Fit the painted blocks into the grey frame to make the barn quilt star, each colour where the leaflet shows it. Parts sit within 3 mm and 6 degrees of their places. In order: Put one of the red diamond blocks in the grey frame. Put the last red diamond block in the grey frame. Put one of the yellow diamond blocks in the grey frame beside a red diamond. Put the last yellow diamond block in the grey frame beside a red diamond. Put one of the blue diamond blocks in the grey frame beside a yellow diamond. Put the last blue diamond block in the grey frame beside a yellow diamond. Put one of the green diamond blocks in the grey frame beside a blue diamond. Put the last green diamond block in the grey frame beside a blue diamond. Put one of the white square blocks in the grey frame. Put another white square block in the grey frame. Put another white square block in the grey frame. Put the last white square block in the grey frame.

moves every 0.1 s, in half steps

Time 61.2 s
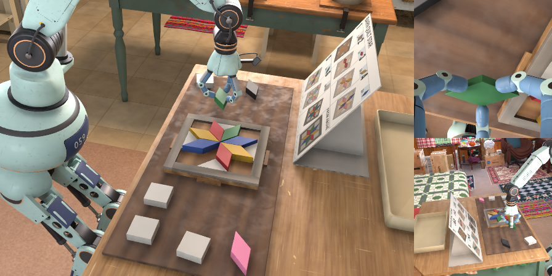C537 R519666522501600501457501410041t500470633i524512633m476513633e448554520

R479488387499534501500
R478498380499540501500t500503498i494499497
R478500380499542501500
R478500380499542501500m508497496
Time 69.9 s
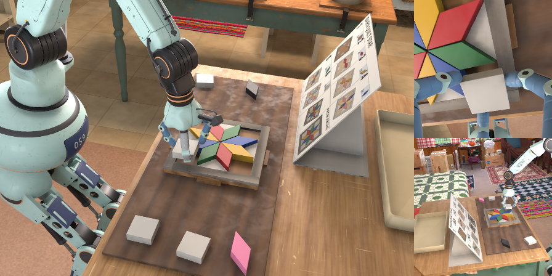C537 R497668465512599507416514448061t500461641i533519640m467520641e436550500

Ri497497499
hold
R500502500
R504510502501498501500
R507518502503498503500
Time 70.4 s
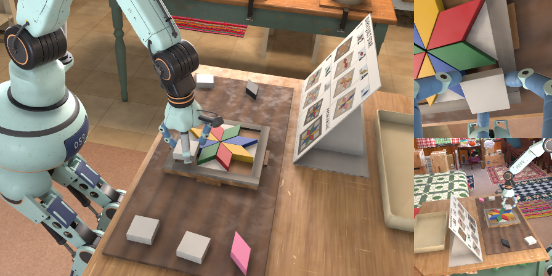C537 R498669465511599508416514447061t500461641i533519640m467520641e437551500

R510514502
R510508505
R504504504502498496500
R500504500503498492500
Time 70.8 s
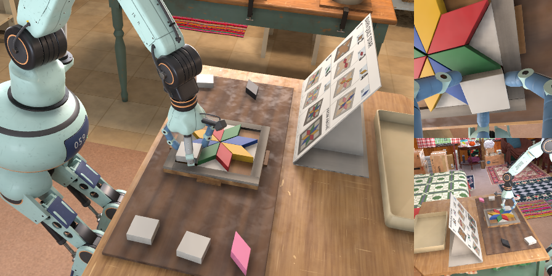C537 R499671466512599509417515446061t500461641i533519640m467520641e439552499

R499504499505500490500
R499504499505500493500
R499502499502500496500
hold
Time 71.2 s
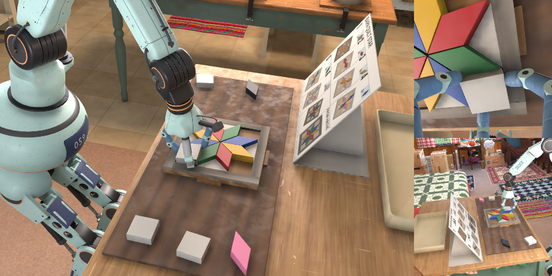C537 R499672466517598511418520447061t500461641i533519640m467520641e438552498

hold
Ri497498500m503497499
hold
R500500500500500503500
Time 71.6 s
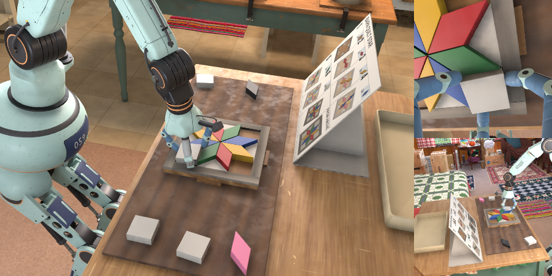C537 R499672466517598511418520447061t500461641i533519640m467519641e438552498

R501498501498502504500
R501498501
R500500500500500497500
R499502499502500496500
